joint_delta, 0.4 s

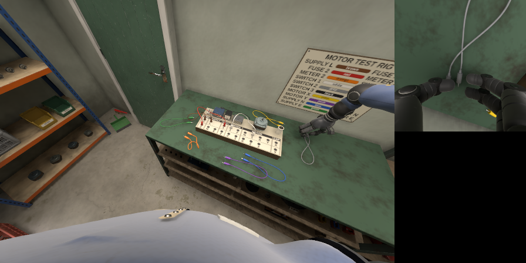R joints 99 60 -125 84 -58 5 16, 796 -614 39, 11 2 -99, -15 99 1, 20, tips 0 -22 159, 15 21 160, -15 20 160. Torso joints 786. Base. Camera 131 6 755, 60 12 -79, 19 -98 -1

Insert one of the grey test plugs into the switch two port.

R463502508498524481538499t500500500i500500500m500500500 B500500500
